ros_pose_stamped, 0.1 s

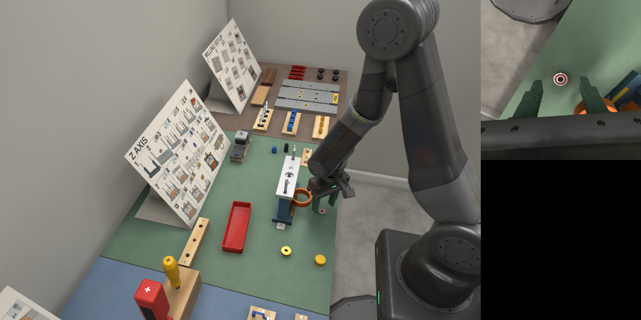R 324 -198 38, 0 0 -100, 77 64 0, 50. Base. Camera 382 483 811, 21 -71 -67, -96 -27 -2
pose: {position: {x: 0.3240, y: -0.1980, z: 0.0376}, orientation: {x: -0.424, y: -0.906, z: 0.001, w: 0.002}}
gripper: {position: 0.0500}
base: {forward: 0.0000, left: 0.0000, turn_left: 0.000}

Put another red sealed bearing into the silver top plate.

pose: {position: {x: 0.3242, y: -0.1992, z: 0.0203}, orientation: {x: -0.425, y: -0.905, z: 0.001, w: 0.002}}
gripper: {position: 0.0402}
base: {forward: 0.0001, left: 0.0002, turn_left: 0.000}
